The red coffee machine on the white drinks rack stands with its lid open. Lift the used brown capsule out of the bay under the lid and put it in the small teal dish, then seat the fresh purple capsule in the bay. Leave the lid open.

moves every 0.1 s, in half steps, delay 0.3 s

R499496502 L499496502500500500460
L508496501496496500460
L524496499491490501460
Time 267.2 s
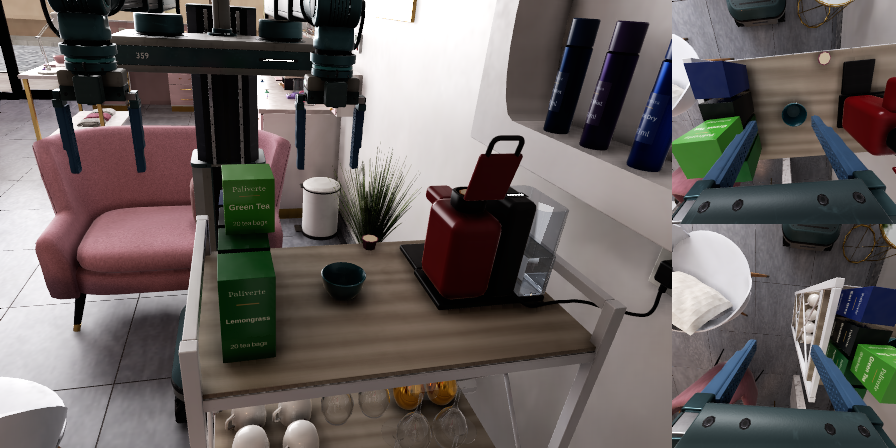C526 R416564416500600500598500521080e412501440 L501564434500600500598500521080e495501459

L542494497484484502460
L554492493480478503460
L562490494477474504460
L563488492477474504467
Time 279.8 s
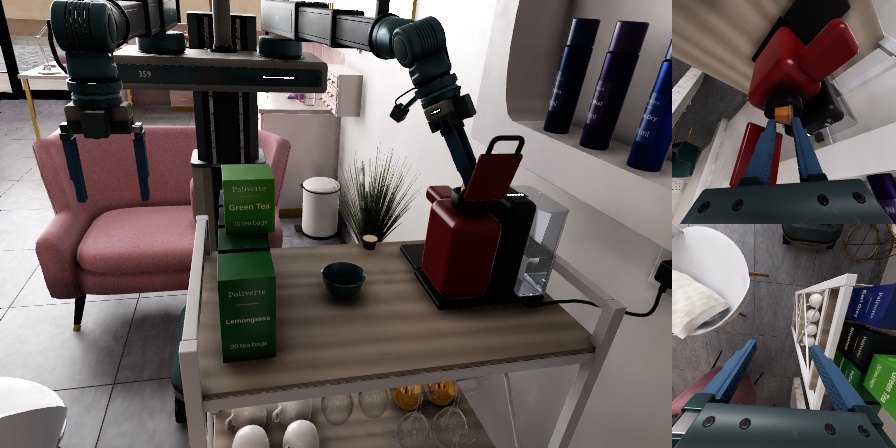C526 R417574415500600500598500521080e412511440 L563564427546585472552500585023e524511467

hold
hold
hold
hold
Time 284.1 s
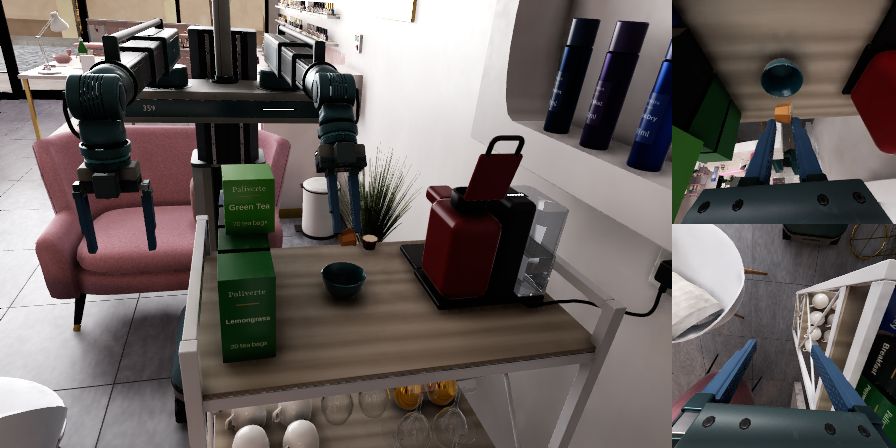C526 R416599416500600500598500521080e412535440 L511588419514582445597500525022e495535479

R499538502e501542498 L501532503e498542506
R499524502e501528498 L501520503e499528504
hold
hold
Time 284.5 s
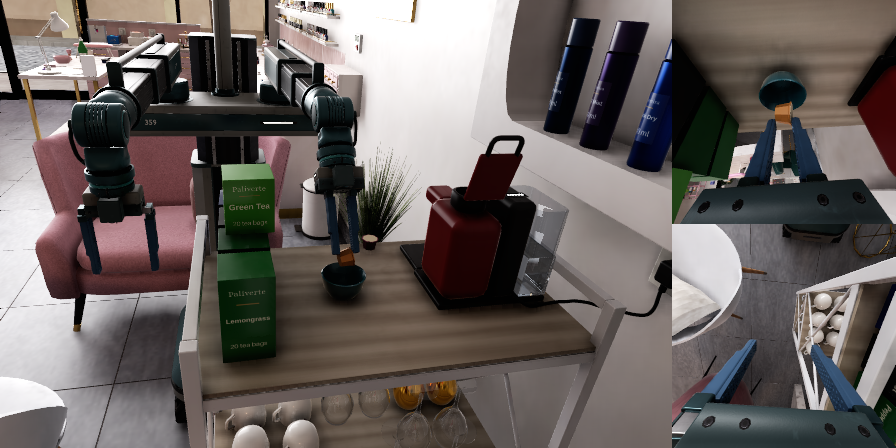C526 R416609416500600500598500521080e412545440 L511598419515582444597500525022e495545479

hold
R499502502e501506498 L499502502e501506498
R499516502e501520498 L499516502e501520498
R499532502e501534498 L499532502e499534497
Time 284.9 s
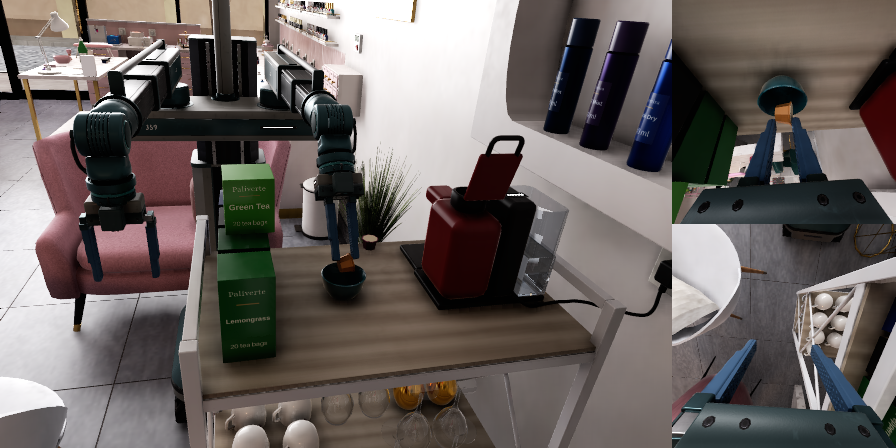C526 R416612416500600500598500521080e412549440 L511600419515581443597500525022e495549479

R499540502e501544498 L499540502e499544497
R499536502e501540498 L499536502e500540500
R499520502e501524498 L499520502e500524500
hold
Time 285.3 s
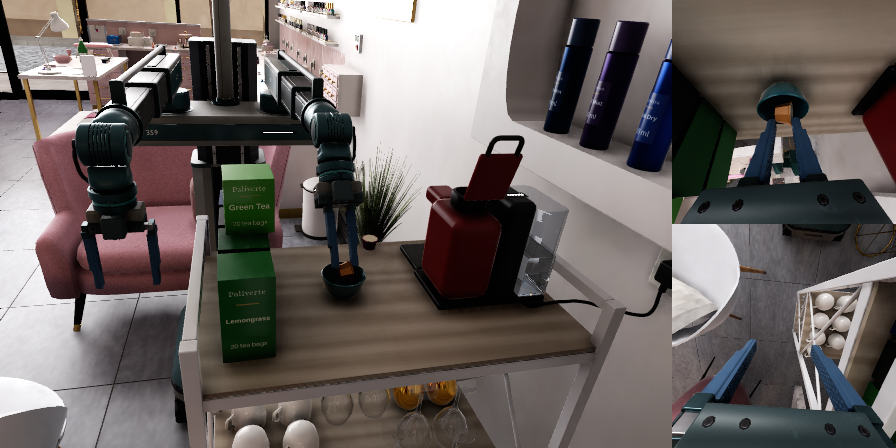C526 R416617416500600500598500521080e412552440 L511605419515581443597500525022e495552479

hold
hold
hold
L499496502500500500512
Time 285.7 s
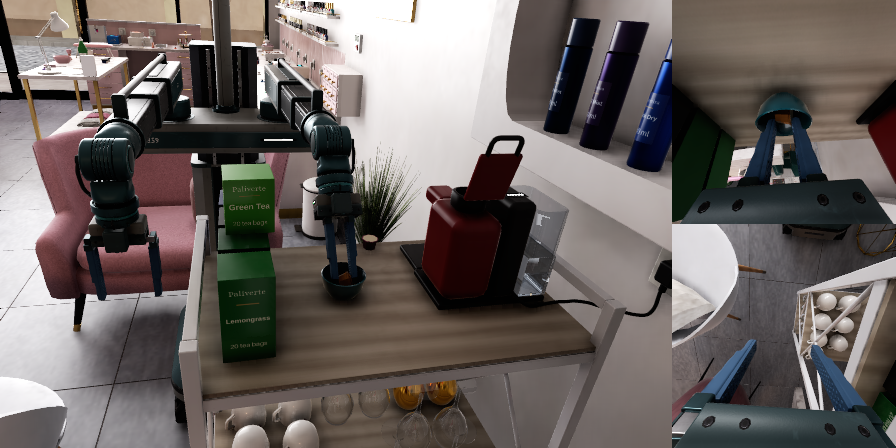C526 R416621416500600500598500521080e412558440 L511609419515581443597500525022e495558479

hold
hold
hold
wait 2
L499494502498500499500
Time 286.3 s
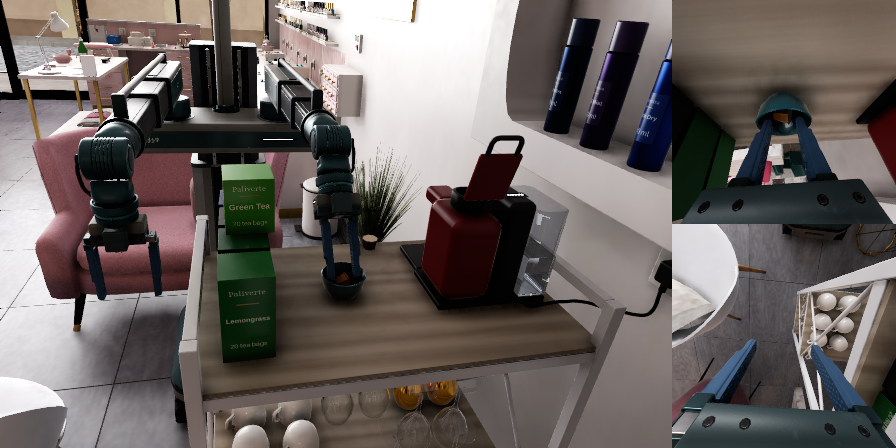C526 R416621416500600500598500521080e412558440 L511609419515581443597500525034e495558479

L498488506494500498500
L496480509488500497500
L497474512484500496500
L500470515481500495514
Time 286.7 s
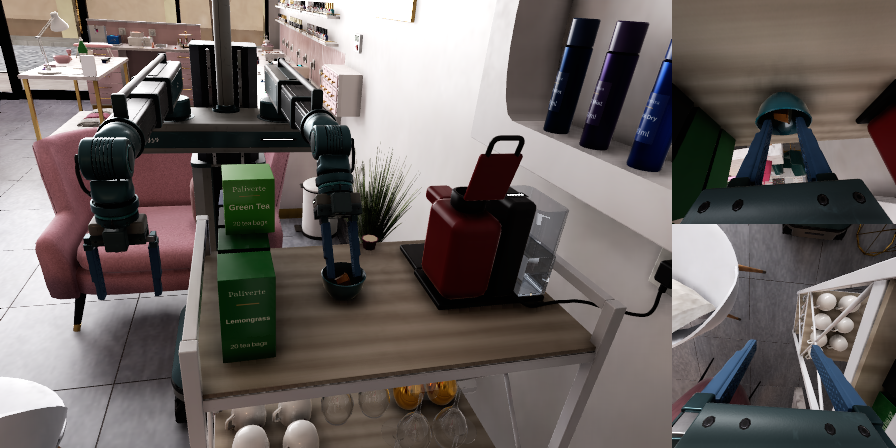C526 R416621416500600500598500521080e412558440 L511609419515580442597500525034e495558479

L514470540483496495500
L529474574486492497500
R501496503 L535488597494490498500
L536502606504490501500
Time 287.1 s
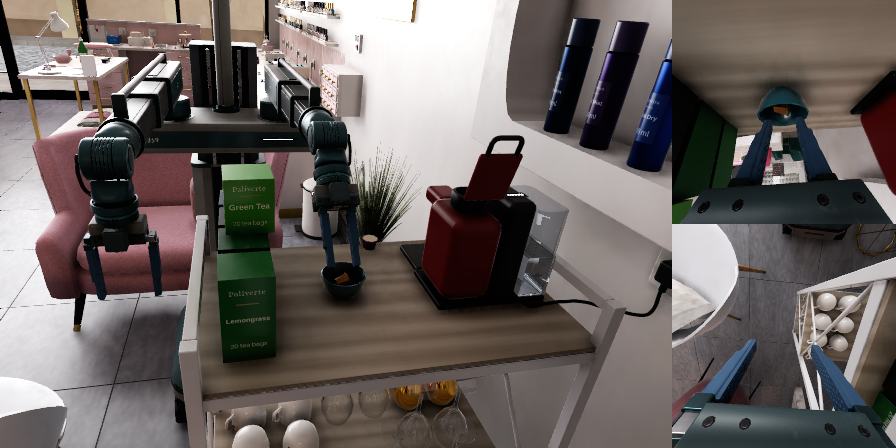C526 R416621416500600500598500521080e412558440 L511604422517573434597500525034e493558486

L533510607507490503500
L533514607509488504500
L527512596509490504500
L521510577507492503500
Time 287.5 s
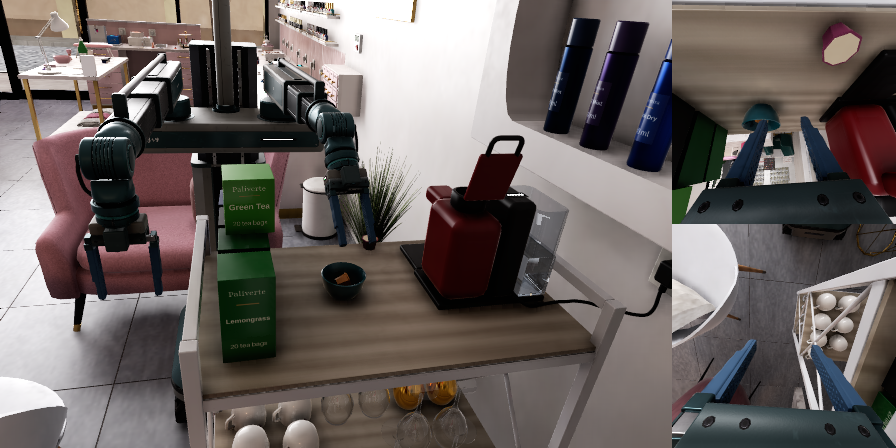C526 R416621416500600500598500521080e412558440 L519603442522572434595500532048e496558505

L516508558506494500500
L511504539504496500500
L505502521502498501500
hold
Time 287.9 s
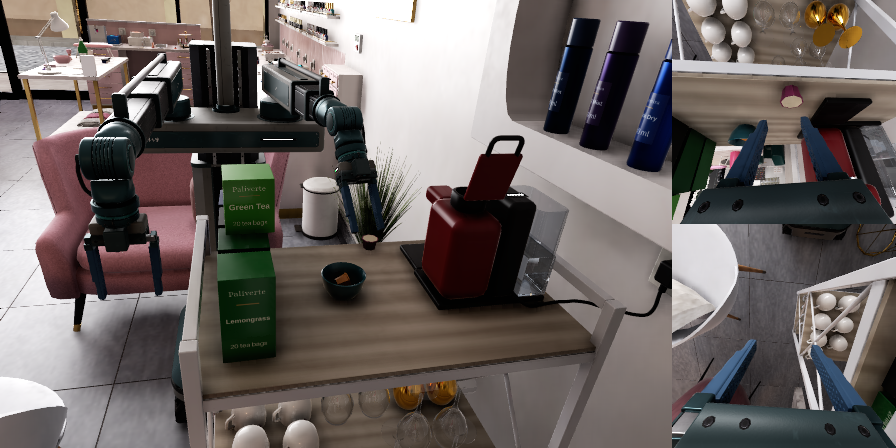C526 R417621416500600500598500521080e412558440 L524606459524575439593501538048e499558521

L499498502
hold
L500498500502500501500
L502506494507500503500
L506514490513500505500
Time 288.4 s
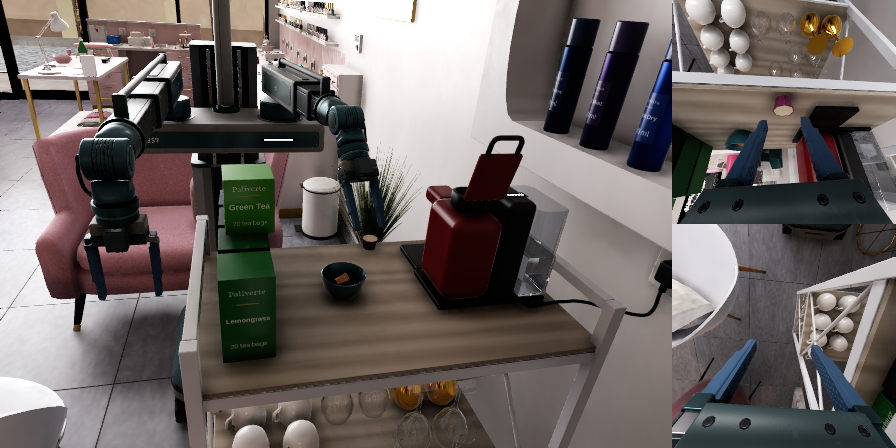C526 R417621416500600500598500521080e412558440 L526607464525577441592500539048e499558524

L506518491515500506500
L501516496515500506500
L499512502511500504500
L499506504509500504500
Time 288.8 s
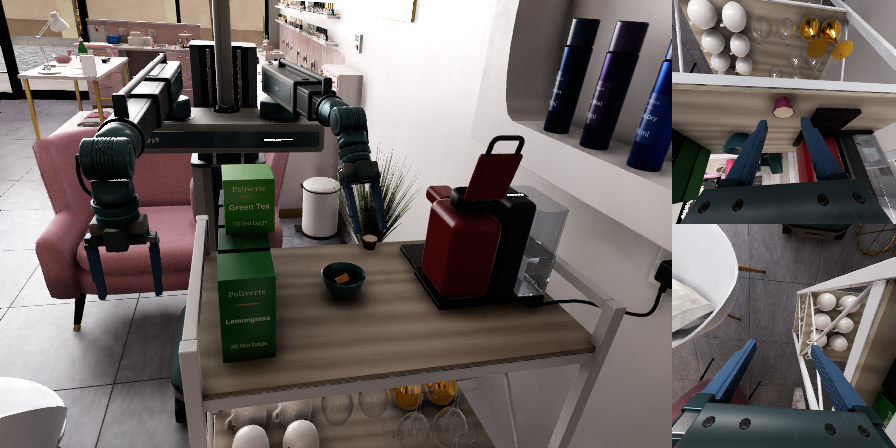C526 R417621416500600500598500521080e412558440 L526609463524580445592500539048e501558520

L498502506
L499498504
hold
L499496502500500500497
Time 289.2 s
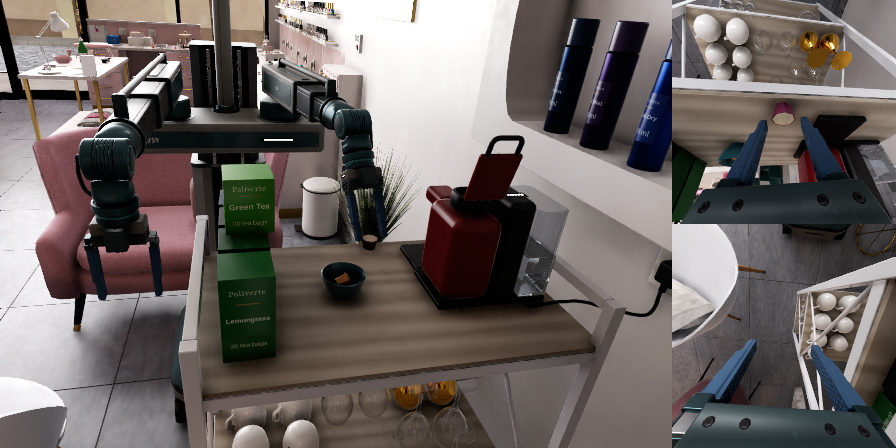C526 R417621416500600500598500521080e412558440 L527612462521585452592499539048e503558515

hold
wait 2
L499496502500500500497
hold
L499496502500500500497
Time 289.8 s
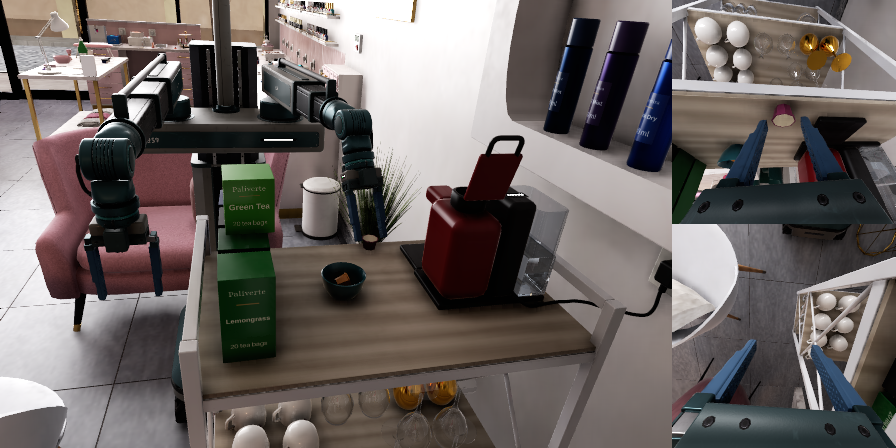C526 R417621416500600500598500521080e412558440 L526612463521586453592499539046e503558515

hold
L499496502500500500497
hold
L499496502500500500497
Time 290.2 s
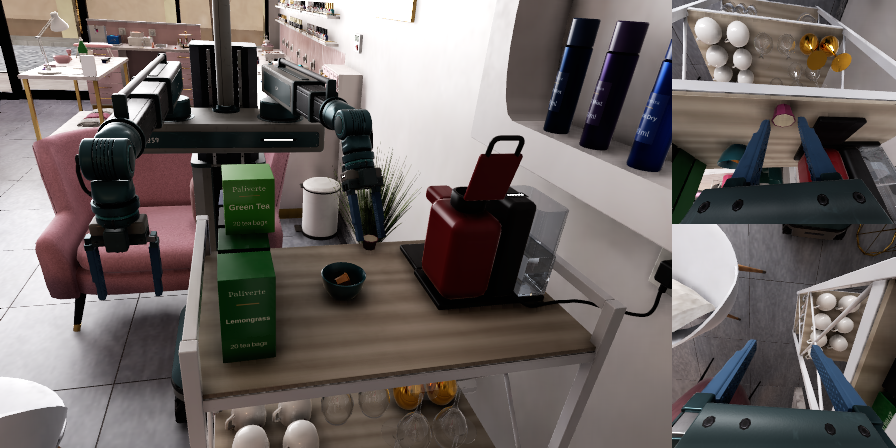C526 R417621416500600500598500521080e412558440 L526612463521586453592499539040e503558515

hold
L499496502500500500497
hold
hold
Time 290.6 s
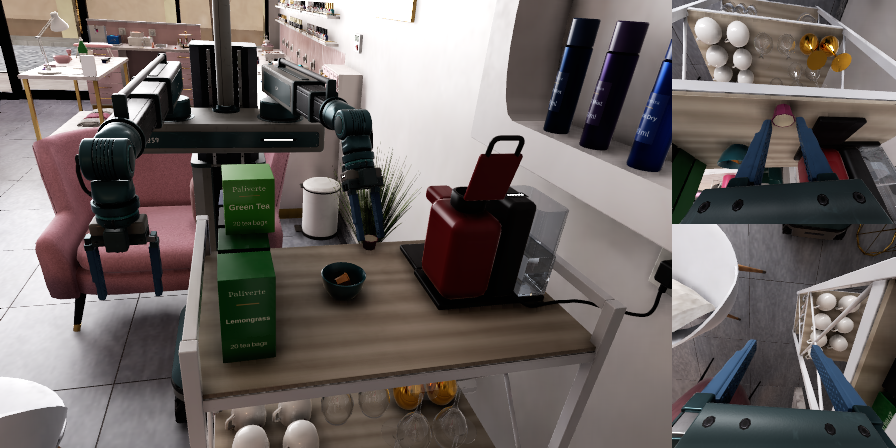C526 R417621416500600500598500521080e412558440 L526612463521586453592499539035e503558515

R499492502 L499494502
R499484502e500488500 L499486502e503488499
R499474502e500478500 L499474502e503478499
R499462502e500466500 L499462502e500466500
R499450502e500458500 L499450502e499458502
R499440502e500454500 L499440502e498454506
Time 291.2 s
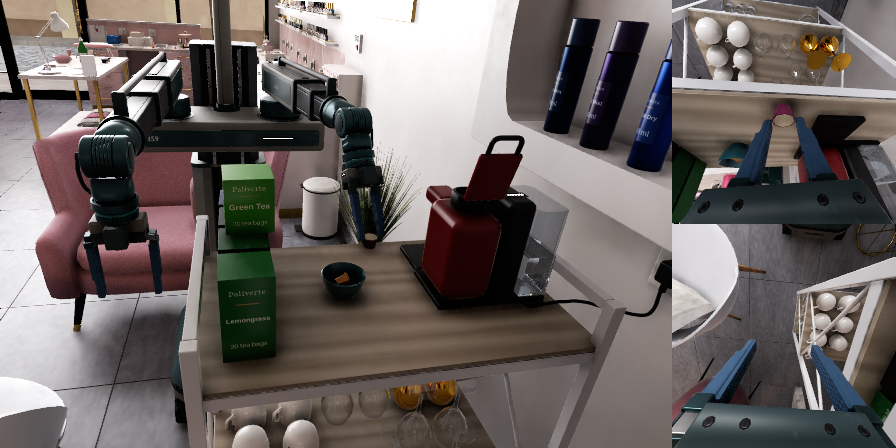C526 R417620416500600500598500521080e412557440 L526611463521586453592499539035e503557515

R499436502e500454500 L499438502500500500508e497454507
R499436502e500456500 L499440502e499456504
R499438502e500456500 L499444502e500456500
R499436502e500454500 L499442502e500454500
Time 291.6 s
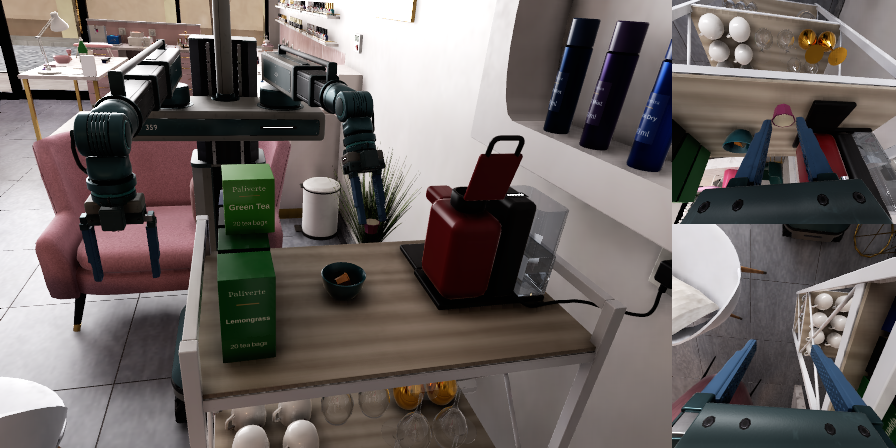C526 R417610416500600500598500521080e412549440 L526601463521585452592499539036e503549516

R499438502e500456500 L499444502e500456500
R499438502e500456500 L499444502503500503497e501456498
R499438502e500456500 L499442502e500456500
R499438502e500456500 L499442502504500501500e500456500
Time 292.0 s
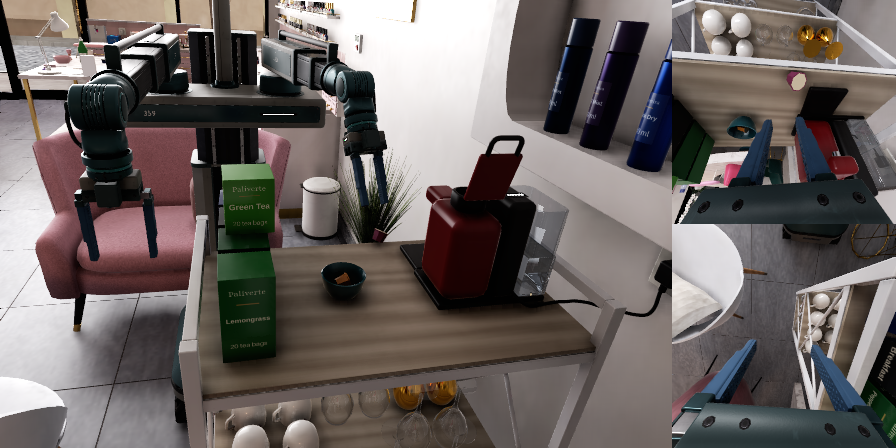C526 R417600416500600500598500521080e412539440 L526591463521585451592499539033e503539516

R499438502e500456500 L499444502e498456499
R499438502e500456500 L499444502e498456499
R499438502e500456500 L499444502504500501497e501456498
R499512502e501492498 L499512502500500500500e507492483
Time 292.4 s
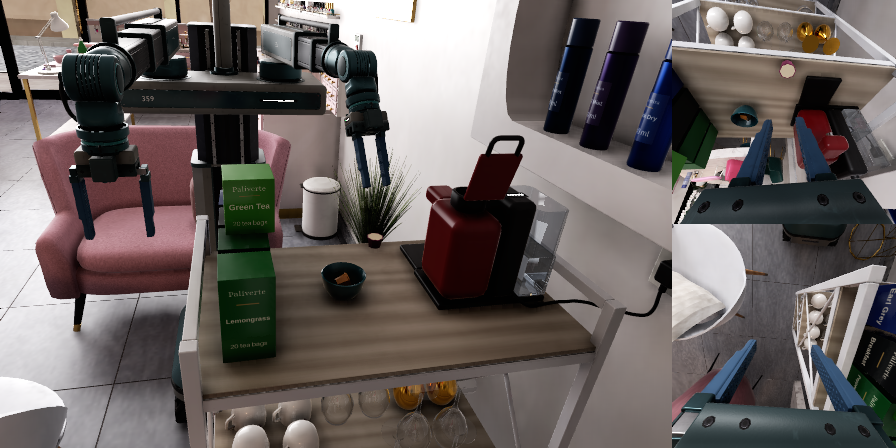C526 R417590416500600500598500521080e412529440 L526581463521585451592500539033e503529516

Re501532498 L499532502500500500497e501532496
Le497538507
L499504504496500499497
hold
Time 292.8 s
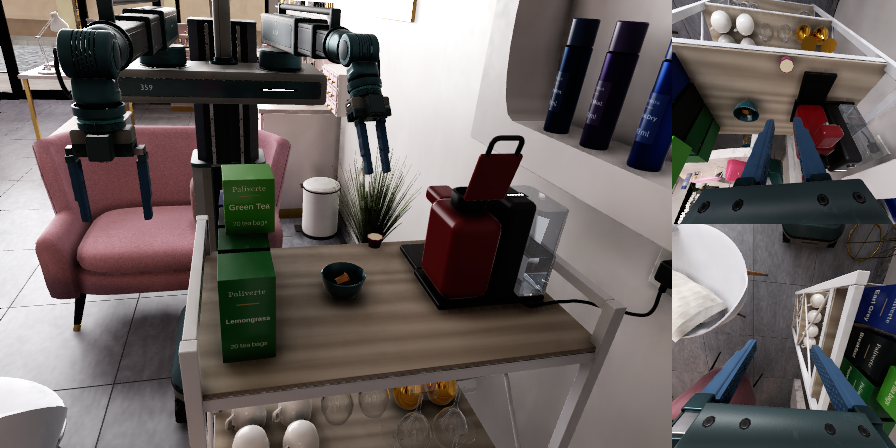C526 R416585416500600500598500521080e412521440 L526577463520586454592500539024e503521515

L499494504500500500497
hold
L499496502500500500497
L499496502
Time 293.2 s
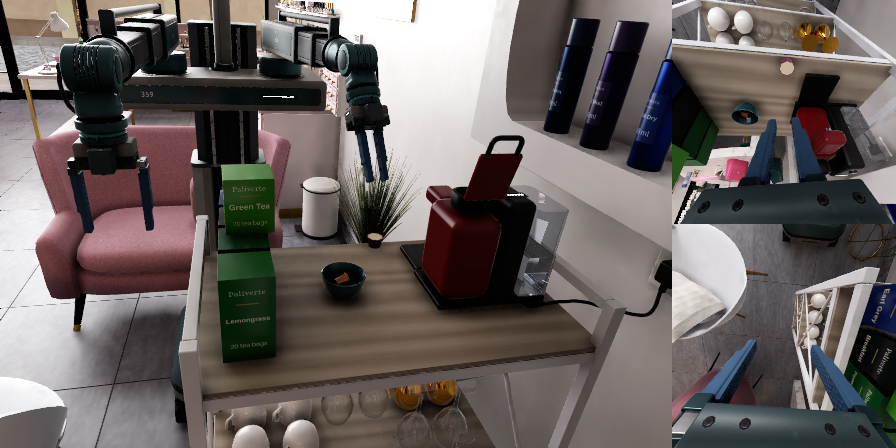C526 R417589416500600500598500521080e412526440 L526579463521585451592500539021e503526516

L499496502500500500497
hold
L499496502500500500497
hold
